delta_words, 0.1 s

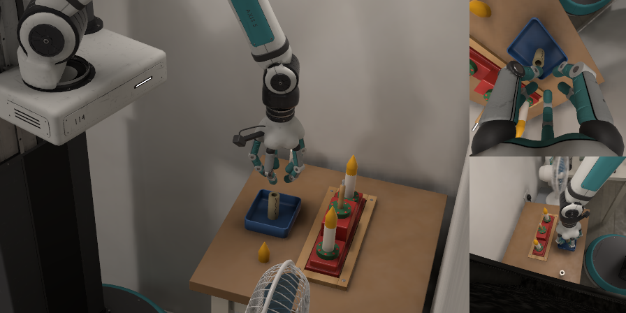R 113 1013 1383, 3 100 4, 43 -4 90, 38, tips 0 -27 147, 25 -8 146, 16 22 146, -16 22 146, -26 -9 146. Camera 1125, 1 58 82, 100 -2 0

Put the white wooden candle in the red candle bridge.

R right 16 up 4 away 48 tipaway 4 ccw 2 tipright 2 open 1t500501500i500500500m500500500r500500500l500500500
